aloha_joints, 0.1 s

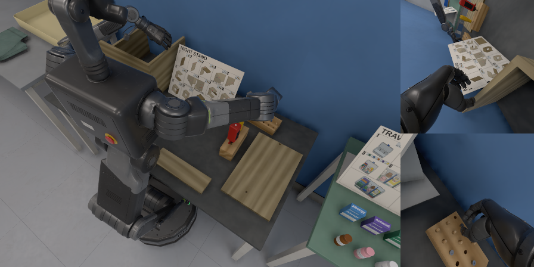R joints 72 37 -117 44 135 -19 -36, 610 -364 76, 0 0 -100, 95 30 0, 15, tips 15 32 124, 23 62 125, 6 62 125, -10 40 66, -22 39 60. L joints 54 49 -47 92 87 -65 -75, 546 226 301, 51 3 -86, 5 100 6, 34, tips 14 -22 124, 22 -71 126, 4 -71 125, -13 -71 122, -27 -74 109. Torso joints 377. Base. Camera -296 -491 1050, 49 28 -83, 50 -86 0
[0.946, 0.859, -0.817, 1.605, 1.513, -1.128, -1.311, 0.36, 0.014, -0.022, 0.124, 0.022, -0.071, 0.126, 0.004, -0.071, 0.125, -0.013, -0.071, 0.122, -0.027, -0.074, 0.109, 1.260, 0.653, -2.045, 0.769, 2.359, -0.335, -0.625, 0.16, 0.015, 0.032, 0.124, 0.023, 0.062, 0.125, 0.006, 0.062, 0.125, -0.010, 0.040, 0.066, -0.022, 0.039, 0.060, 0.377, 0.000, 0.000, 0.000]

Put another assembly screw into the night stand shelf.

[0.946, 0.859, -0.817, 1.605, 1.513, -1.128, -1.312, 0.36, 0.015, -0.022, 0.124, 0.022, -0.071, 0.126, 0.004, -0.071, 0.126, -0.013, -0.071, 0.122, -0.027, -0.074, 0.109, 1.224, 0.633, -2.023, 0.730, 2.360, -0.324, -0.639, 0.14, 0.015, 0.034, 0.124, 0.023, 0.061, 0.125, 0.006, 0.060, 0.125, -0.010, 0.040, 0.067, -0.021, 0.039, 0.060, 0.377, 0.000, 0.000, 0.000]
